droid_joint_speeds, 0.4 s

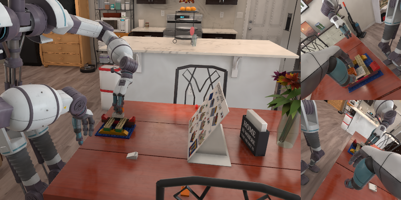R joints 67 59 -91 130 75 -45 -30, 358 -82 886, 0 0 -100, -11 99 0, 58, tips 21 19 153, 34 97 155, 9 97 155. L joints 48 76 -68 125 93 -45 -50, 396 248 893, -1 0 -100, -9 100 0, 26, tips 22 -35 153, 33 -81 154, 9 -80 154. Torso joints 551. Base. Camera 905 -962 1452, -25 90 -36, 96 27 1

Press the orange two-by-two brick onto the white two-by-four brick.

[-0.01, 0.02, -0.01, 0.00, 0.00, 0.02, -0.03, 0.51, 0.000, 0.000, 0.000, 0.000, 0.000, 0.000, 0.000, 0.000, 0.000, 0.00, 0.00, 0.00, 0.01, -0.01, 0.00, 0.01, 0.91, 0.000, 0.000, 0.000, 0.000, 0.000, 0.000, 0.000, 0.000, 0.000, 0.000, 0.000, 0.000, 0.000]
